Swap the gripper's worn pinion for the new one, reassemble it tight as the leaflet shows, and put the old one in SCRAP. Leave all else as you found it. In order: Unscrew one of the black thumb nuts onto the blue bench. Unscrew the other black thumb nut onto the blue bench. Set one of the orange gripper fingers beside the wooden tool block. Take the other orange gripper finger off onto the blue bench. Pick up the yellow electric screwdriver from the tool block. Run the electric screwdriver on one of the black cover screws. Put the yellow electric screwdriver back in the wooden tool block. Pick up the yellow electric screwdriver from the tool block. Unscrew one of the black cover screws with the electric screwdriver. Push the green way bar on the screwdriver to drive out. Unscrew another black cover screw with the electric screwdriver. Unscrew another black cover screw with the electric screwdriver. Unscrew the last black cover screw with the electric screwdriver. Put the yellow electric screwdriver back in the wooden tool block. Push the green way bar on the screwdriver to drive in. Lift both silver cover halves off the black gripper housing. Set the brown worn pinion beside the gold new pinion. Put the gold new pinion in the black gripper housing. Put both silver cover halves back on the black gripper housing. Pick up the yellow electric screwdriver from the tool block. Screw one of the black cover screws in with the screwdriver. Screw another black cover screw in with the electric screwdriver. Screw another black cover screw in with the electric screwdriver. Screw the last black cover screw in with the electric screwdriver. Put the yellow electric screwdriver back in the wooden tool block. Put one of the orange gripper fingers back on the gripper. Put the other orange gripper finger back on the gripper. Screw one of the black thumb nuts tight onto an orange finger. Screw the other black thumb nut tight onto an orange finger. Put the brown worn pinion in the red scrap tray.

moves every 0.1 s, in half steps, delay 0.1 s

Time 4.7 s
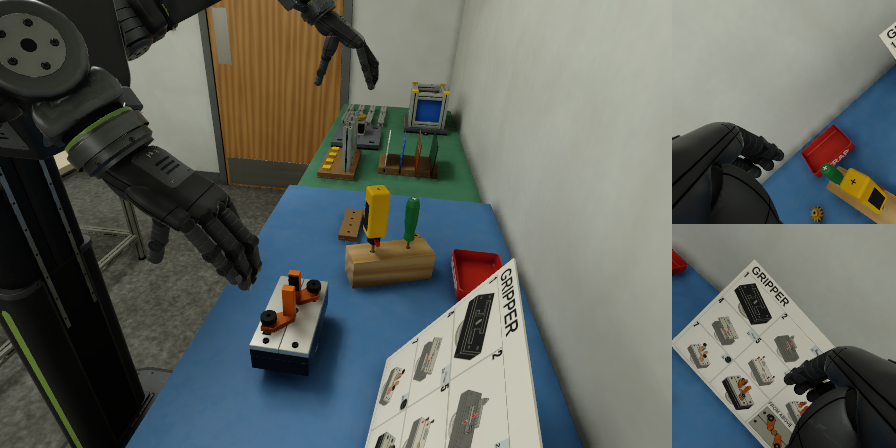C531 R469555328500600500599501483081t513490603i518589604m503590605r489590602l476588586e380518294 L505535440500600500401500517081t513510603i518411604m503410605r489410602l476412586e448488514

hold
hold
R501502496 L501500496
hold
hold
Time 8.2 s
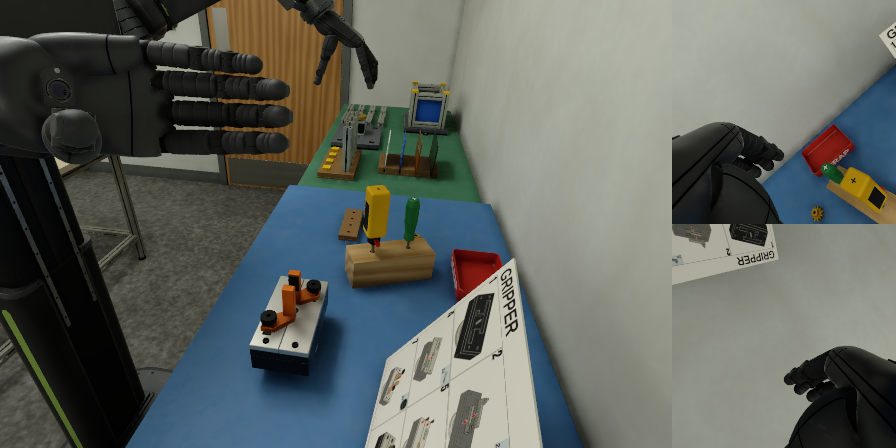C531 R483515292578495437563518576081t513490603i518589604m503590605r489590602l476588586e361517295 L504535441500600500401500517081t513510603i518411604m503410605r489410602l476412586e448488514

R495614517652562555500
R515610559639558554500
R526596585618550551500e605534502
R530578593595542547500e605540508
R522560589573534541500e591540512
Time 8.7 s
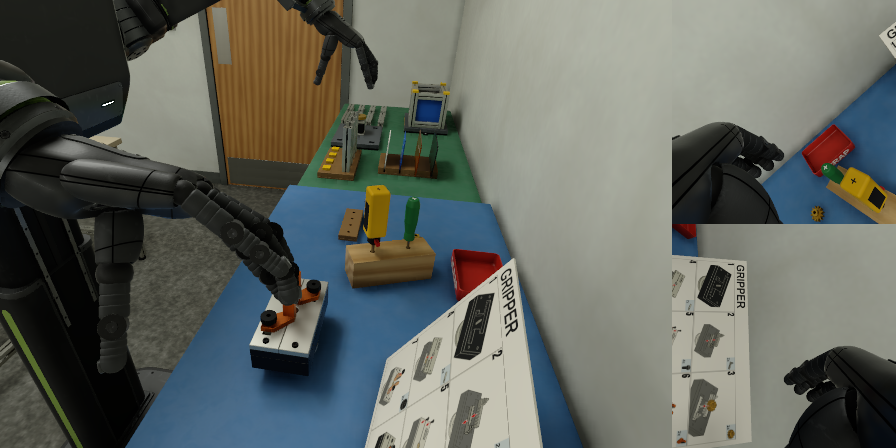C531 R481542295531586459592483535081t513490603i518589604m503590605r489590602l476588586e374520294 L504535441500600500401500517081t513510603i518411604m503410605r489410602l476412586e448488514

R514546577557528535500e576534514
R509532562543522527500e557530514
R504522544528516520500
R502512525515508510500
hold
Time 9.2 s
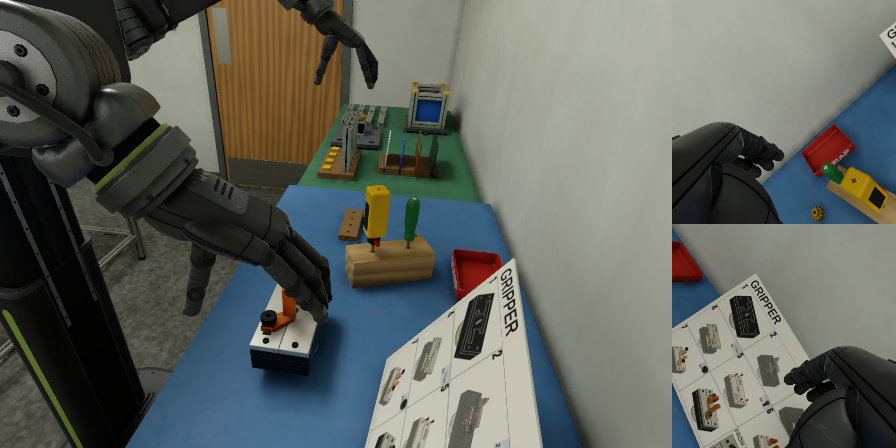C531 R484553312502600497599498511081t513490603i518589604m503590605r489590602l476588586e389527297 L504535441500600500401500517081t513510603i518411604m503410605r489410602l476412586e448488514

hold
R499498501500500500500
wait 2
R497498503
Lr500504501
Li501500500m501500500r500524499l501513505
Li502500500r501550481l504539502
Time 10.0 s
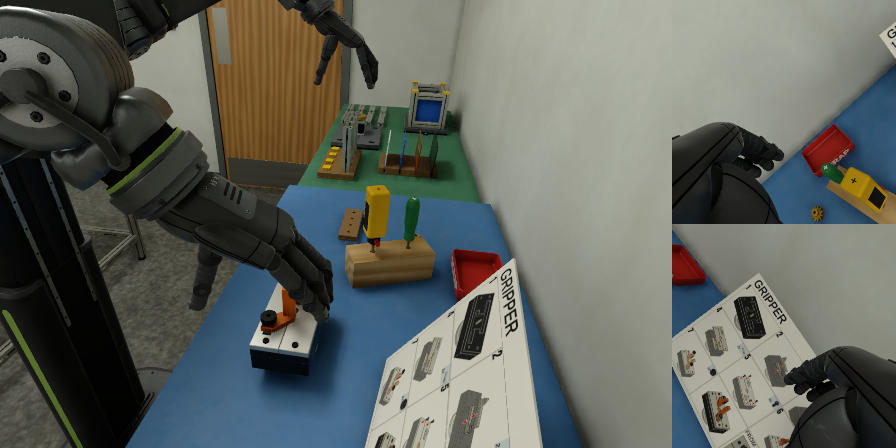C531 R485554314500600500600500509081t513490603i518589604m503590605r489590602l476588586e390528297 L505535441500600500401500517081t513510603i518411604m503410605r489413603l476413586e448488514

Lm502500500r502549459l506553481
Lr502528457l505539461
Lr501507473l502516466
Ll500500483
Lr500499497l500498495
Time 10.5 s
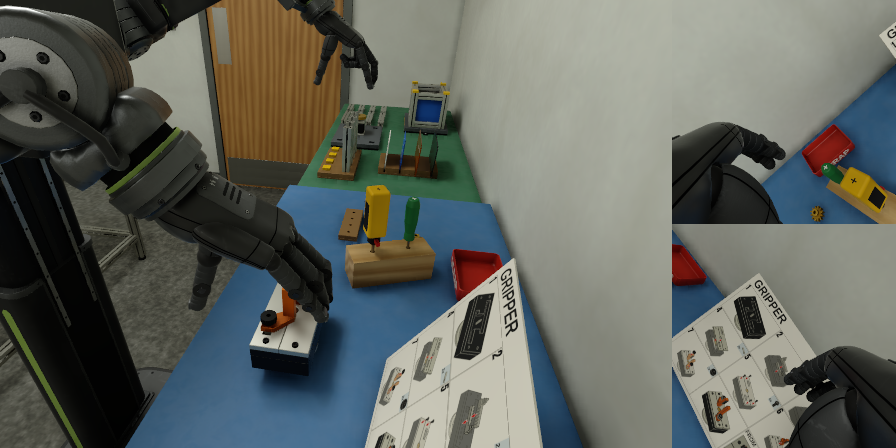C531 R485554314500600500600500509081t513490603i518589604m503590605r489590602l476588586e390528297 L504535441500600500401500517081t513511603i520411604m505410605r491467557l482468554e448488514

L495514493500510500500t500496501i500507501m500504500r500500499l500499497
L492548466500536500500t500490501i500513501m500510500
L488584441500560500500t500489501i500514501m500512500
L486606426500576500500t500487500i500511500m500512500
L484614422499582499500t500488500i500511500m500512500e538558472
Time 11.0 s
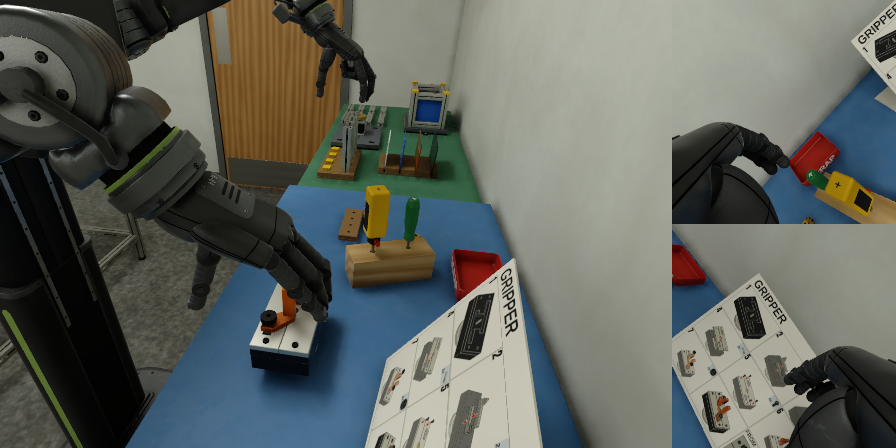C531 R484554314500600500600500509081t513490603i518589604m503590605r489590602l476588586e390528297 L504542436499600501406499533068t513502605i520423606m505419605r491467556l482467550e450492513

L483614420497582500500t500488500i500511500m500512500
L483614420497582500500t500494500i500504500m500511500
L483614420497582500500t500496500i500504500m500505500
L483614420497582500500t500497500m500503500
L483614420496582499500t500496500
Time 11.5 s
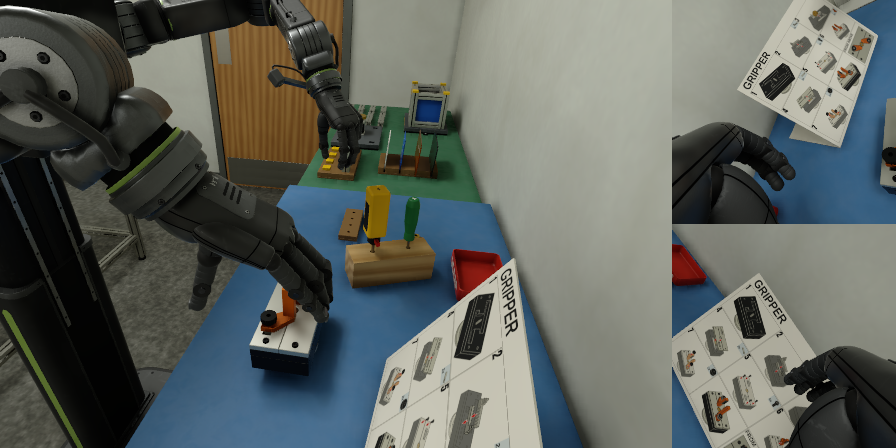C531 R485554314500600500600500509081t513490603i518589604m503590605r489590602l476588586e390528297 L501567418499600501443498582040t513488605i520435606m505436605r491467556l482467550e459505504

L484614422497582497500i500503500m500503500
L484614422499582499500t501485497i500508498m500508498r500499498l501500498
L485600430499572499500t500499500i500499500m500499500r500499500l501500500
L487564454497546500500i500497500m500497500
Lm500496501r500500501l500500501
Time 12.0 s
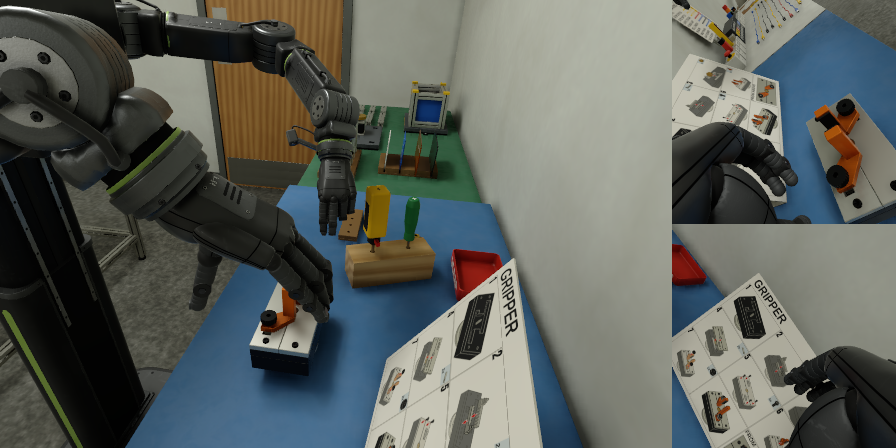C531 R485554313500600500600500509081t513490603i518589604m503590605r489590602l476588586e390528297 L498591401500600501500499600024t513478603i520442605m505441604r491466555l482467549e465528486

hold
L496498504
hold
hold
hold
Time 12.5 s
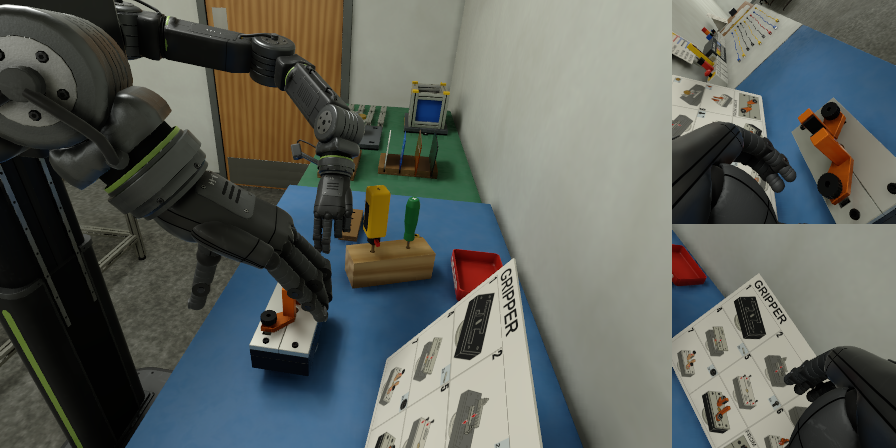C531 R484554314500600500600500509081t513490603i518589604m503590605r489590602l476588586e390528297 L497595398500600500509500600034t513484605i520438605m505437605r492466556l482467550e465532482

L496498502
hold
hold
hold
hold
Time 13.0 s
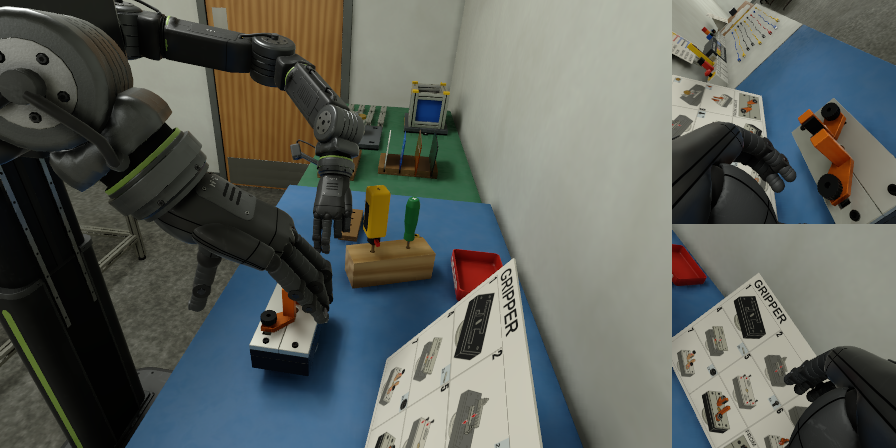C531 R485554313500600500600500509081t513490603i518589604m503590605r489590602l476588586e390528297 L497595398500600500509500600034t513484605i520438605m505437605r492466556l482467550e465532483

L491520489500498500500e499506486
L482544476500494500500e498514475
L475560465499490499500
L475562465499490499500
L481558473499492499500
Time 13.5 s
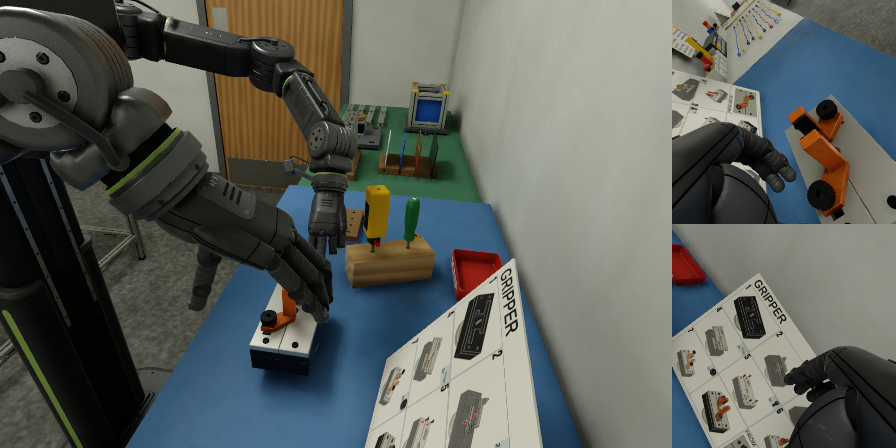C531 R485554313500600500600500509081t513490603i518589604m503590605r489590602l476588586e390528297 L494602393500600500505500600034t513484605i520437605m505437605r492466556l482467550e465534479

L486554482t500496500i500502500m500503500
L491544492t500494500i500508500m500509500
L496532499i500511500m500510500
L497518503t500495500i500505500m500505500
L497508503t500499500i500500499m500501500
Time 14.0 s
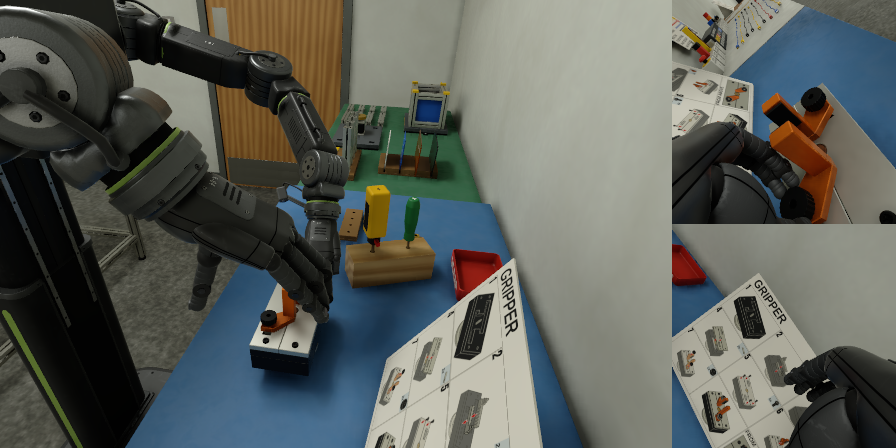C531 R485554313500600500600500509081t513490603i518589604m503590605r489590602l476588586e390528297 L493612390500600500502500600022t513479605i520445606m505444606r492466556l482467550e463541474

Lt501487496i499504498m500505497r500500499l500500499
Lt502477492i499510497m499511495r500500497l500500498
Lt503471488i498514496m499514493l501500498
Lm499514494l501500498
Li498514495m500514494r500500498l501500498
Lr500500498
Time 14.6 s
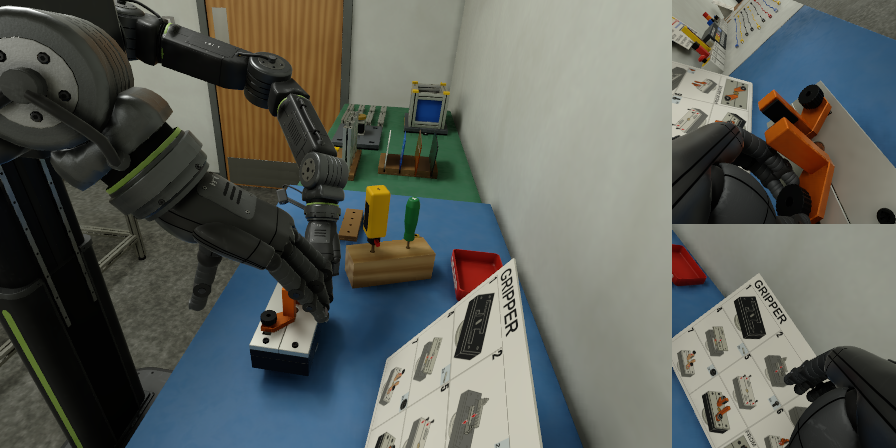C531 R485554313500600500600500509081t513490603i518589604m503590605r489590602l476588586e390528297 L492613390500600500502500600019t513477604i520445605m505445605r492466552l483467548e463542474

Lr500500498l500500498
hold
Lr500500498l500500498
L497500503500496500500
L497500503500472500500e507474501
L499500501500446500500r500499498l500499499
L497500503500430500500e515438489
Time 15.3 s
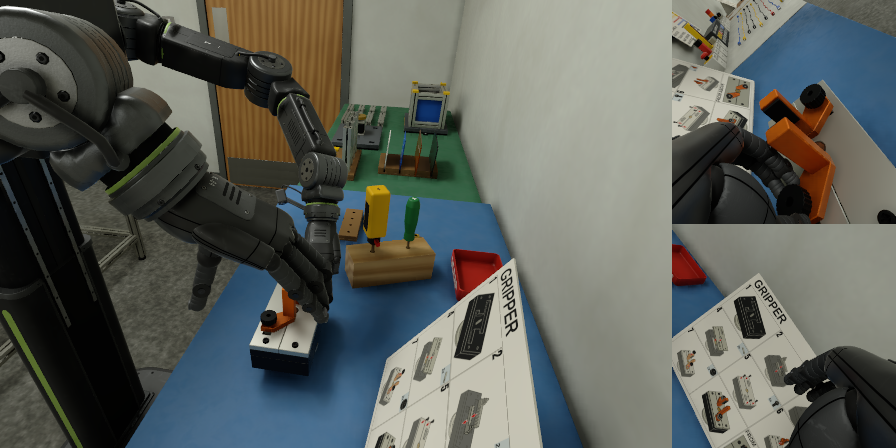C531 R485554313500600500600500509081t513490603i518589604m503590605r489590602l476588586e390528297 L492613390500600500498500600019t513477604i520445605m506445605r492466549l482467545e463540474

L496500504500426500500e507470495
L496500502499424501500
L499500501499422501500i498513496m499515494r500499499l500499499
L499498501497442500500
L499498501499468499500
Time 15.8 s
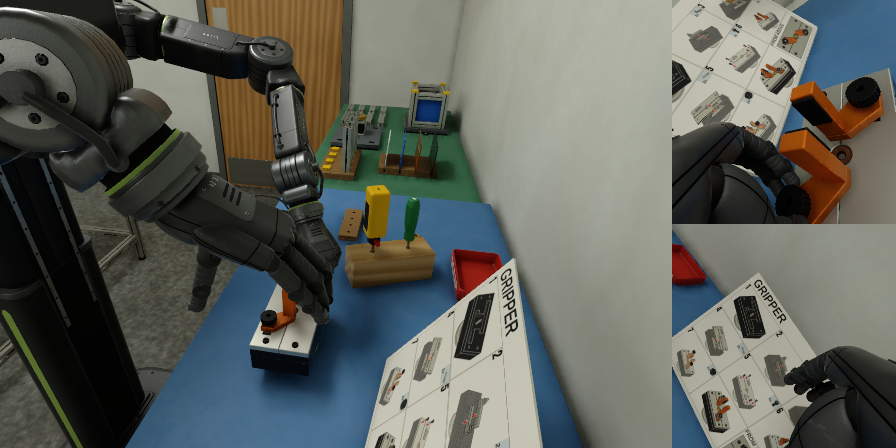C531 R485554313500600500600500509081t513490603i518589604m503590605r489590602l476588586e390528297 L492613390499600501446499584019t511477604i520446605m506445605r492465548l482466544e464535475

hold
L499500501t506473489r499499500
hold
L499500501500494500500t505477492i498510497m498512495
L497500503500458500500t501491498i499504499m499505499r501500500
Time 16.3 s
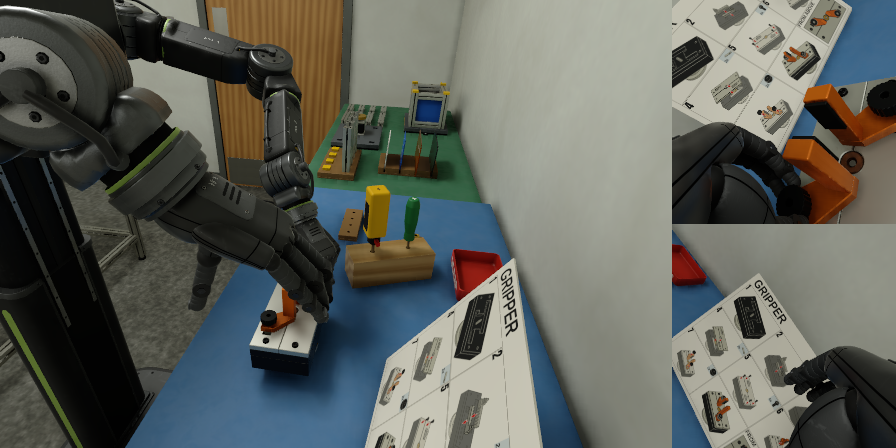C531 R485554313500600500600500509081t513490603i518589604m503590605r489590602l476588586e390528297 L492613390500600500435500576019t512477604i521446605m506445605r491464547l482465543e464538475

L499500504500426500500t499500500i500499500m501499500e492532476
L499500504500464500500t499501500i500499500m501498500
L499500504500534500500t500501500i500499500m501498500
L498500506500582500500t501502500i500498500m500498500e512456511
L499498507499590499500t500503500i500497500m500498500
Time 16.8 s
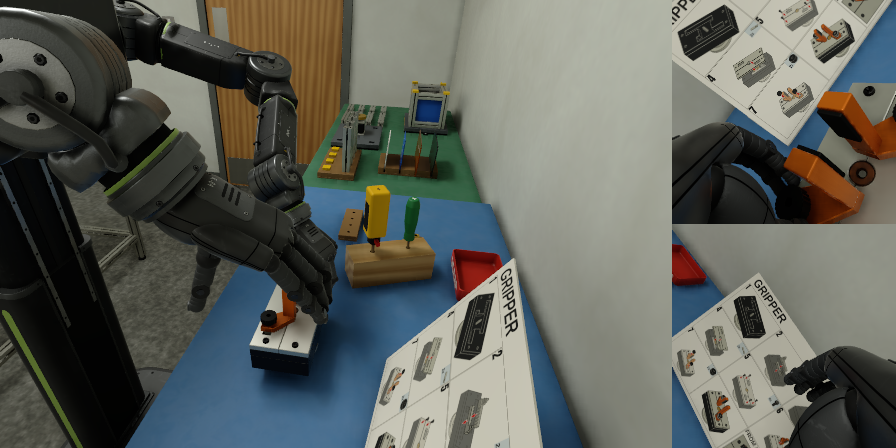C531 R484554313500600500600500509081t513490603i518589604m503590605r489590602l476588586e390528297 L492613390499600501422499563024t511479604i521444605m506442605r492464547l482465543e463541474

L499496504499584499500t500501500i499499500m499500500r500501502l500501502
L501496501499578499500t501496500i499502500m499502500r499502508l501502507
L503494500499576499500t502490498i499506499m499506498r499502506l501502506
L503494500497574500500t502484496i499508498m499508497r499500502l500500501
L497496503497564500500t502483495i499509498m500508497r500500498l500500498
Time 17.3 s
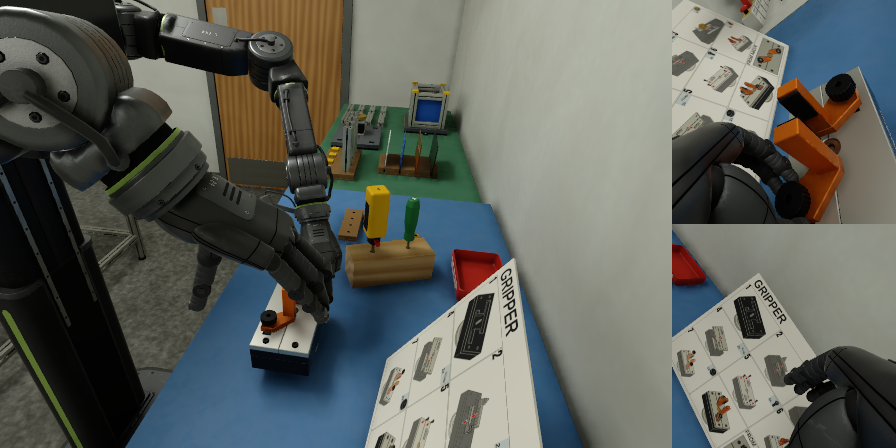C531 R485554313500600500600500509081t513490603i518589604m503590605r489590602l476588586e390528297 L493614390500600501475499597023t512478604i520442605m505442605r492466553l482467548e465532473

L497496503497522500500
L497496503499476499500i498510498r500500498l501499498
L496496502500442500500t500485495r500500498l501499498
L495496503500432500500t501484495r500500498
L495496503499432501500r500499498l500500498
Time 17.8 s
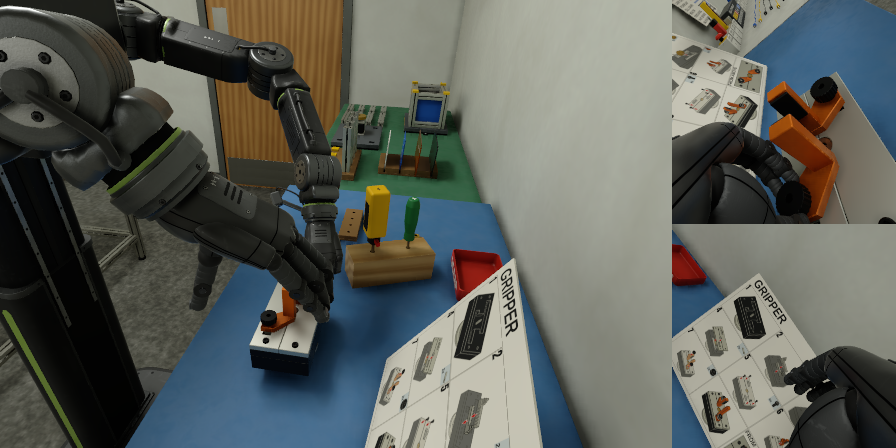C531 R485554313500600500600500509081t513490603i518589604m503590605r489590602l476588586e390528297 L493614390500600501483499599020t512476604i520443606m506444605r492466550l482466545e465535474

L495496503497434500500
L496498502497432500500
L497496500499418499500i499509497r500499498l500499499
L497496500499396499500e488554484
L499496499499378499500
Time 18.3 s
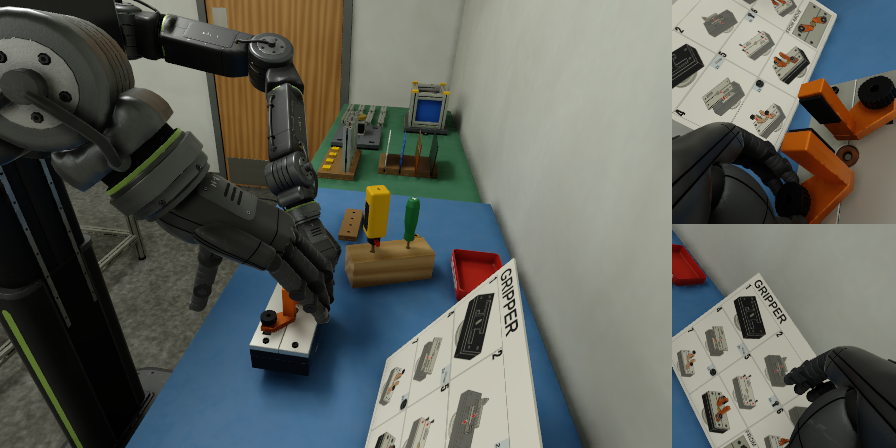C531 R485554314500600500600500509081t513490603i518589604m503590605r489590602l476588586e390528297 L492614390499600500436499577020t510476604i520443605m506444605r492465548l482466543e465534474

L499496499499372499500t504485496e482548433
L497496500500424497500t502492498i499504499m500503499
L497496503501508499500t500499500i500499500m500499500
L499498504501582499500t500501500e511472542
L499498507500618500500t500501500i500498500m500498500
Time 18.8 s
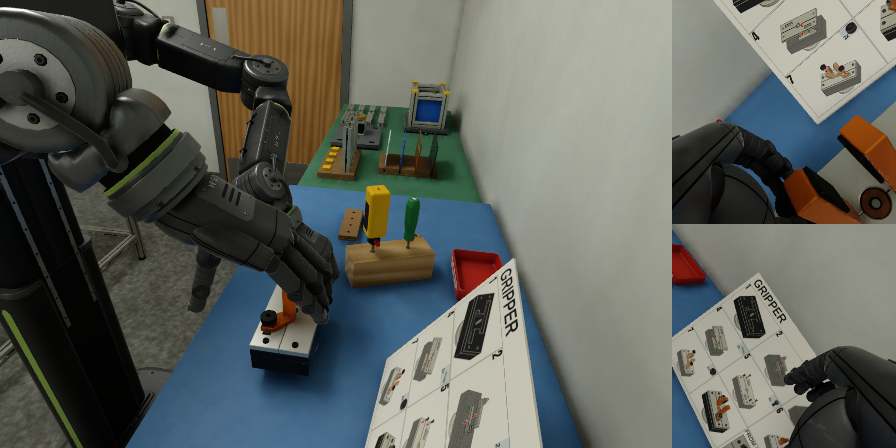C531 R485554313500600500600500509081t513490603i518589604m503590605r489590602l476588586e390528297 L492613390500600500403500524022t510477604i520443605m506443605r492464547l482465543e462542467

L498498509500616500500t500501500i500498500m500498500
L498498506500598500500e512444508
L499496501499580501500
L501496501499572501500t502498500m500501500r500502506l500502505e505460486
L501494501499568499500i499501500m499500500r500502508l500502507e499512501
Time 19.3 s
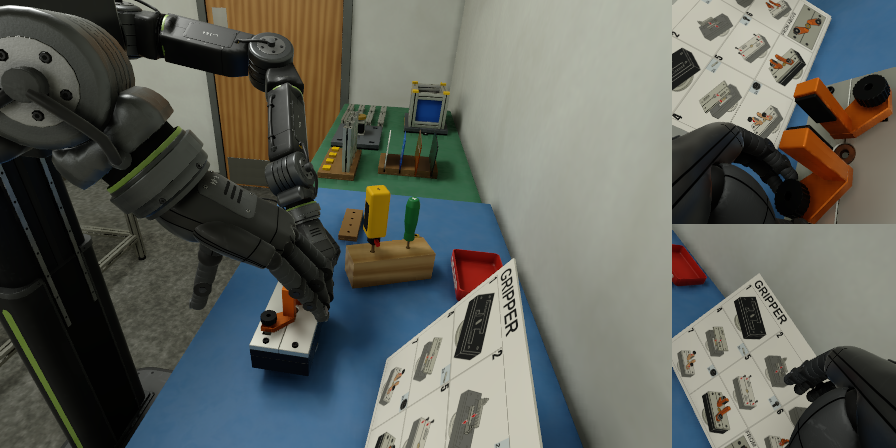C531 R485554314500600500600500509081t513490603i518589604m503590605r489590602l476588586e390528297 L492614390500600501448499586026t511479604i520440605m506440605r492464547l482465543e465531473

L501496501499568499500t502493498i499503499m500503499
L499496504497570500500t502487497i499506499m500506499r500499501l500500501e483586517
L497498503499560501500t502482494i499509498m500508497r500500498l501500498
L497498503497518500500t501484495m500507498
L496498502499472499500i499510498r500500498l501499498
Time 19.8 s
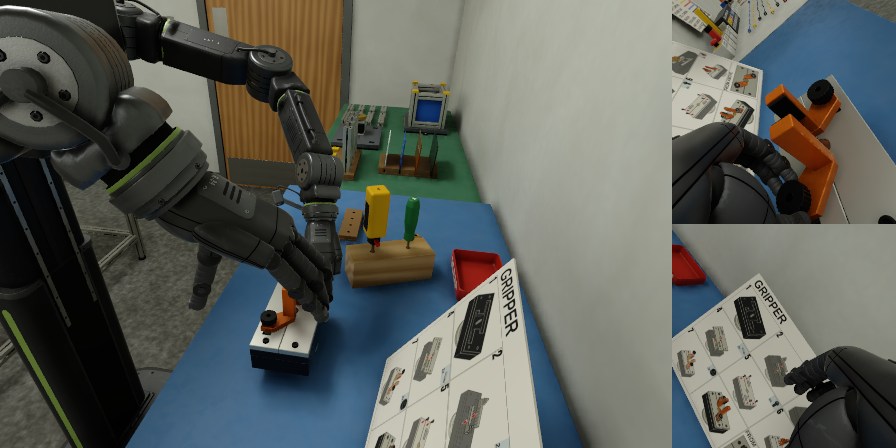C531 R485554314500600500600500509081t513490603i518589604m503590605r489590602l476588586e390528297 L493613390500600500499500600021t514475604i520441605m505442605r492466553l482467548e463541474

L496498502500440500500t500487496i499508498m500506498r500500498l501500498
L495498503500430500500t500485495i499509498m499507498r500500498l500500498e513434485
L495498503499428501500t501484495r500500498l500500498
L495498503497428500500t502484495r500500498l500500498
L497498503497424500500r500500498l500499498
